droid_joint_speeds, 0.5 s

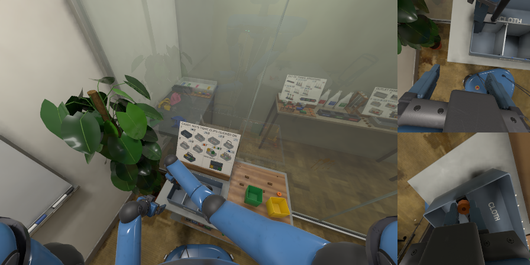R joints -41 35 52 0 -87 -11, 498 144 172, 0 0 -100, 79 -62 0, 25. L joints 11 -29 134 10 -82 -35, 346 229 238, 42 -9 -90, -39 -92 -9, 94. Torso joints 815. Base. Camera 112 0 994, 71 0 -71, 0 -100 0

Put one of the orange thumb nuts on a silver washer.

[0.00, 0.01, -0.02, 0.00, 0.01, 0.00, 0.62, 0.00, 0.00, 0.00, 0.00, 0.00, 0.00, 0.00, 0.000, 0.000, 0.000, 0.000]
